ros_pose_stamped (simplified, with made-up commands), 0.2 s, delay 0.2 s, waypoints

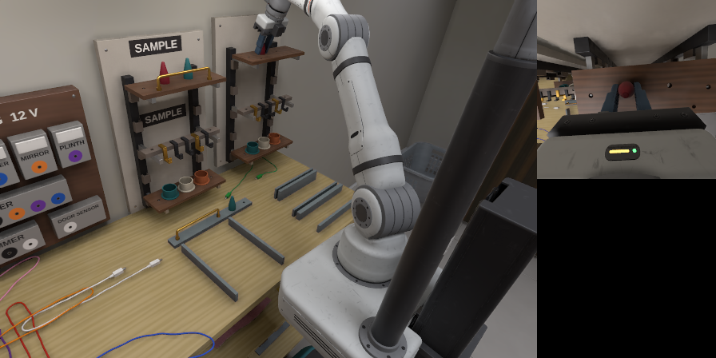R 742 -231 520, 38 3 -93, 8 -100 0, 26. Base. Camera -169 586 793, 59 -59 -55, -67 -74 8
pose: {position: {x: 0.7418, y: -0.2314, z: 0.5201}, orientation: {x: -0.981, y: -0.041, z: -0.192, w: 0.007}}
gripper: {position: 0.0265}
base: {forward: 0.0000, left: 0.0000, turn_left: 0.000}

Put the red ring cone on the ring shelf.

pose: {position: {x: 0.7420, y: -0.2315, z: 0.5246}, orientation: {x: -0.982, y: -0.041, z: -0.185, w: 0.007}}
gripper: {position: 0.0178}
base: {forward: -0.0001, left: 0.0000, turn_left: 0.000}
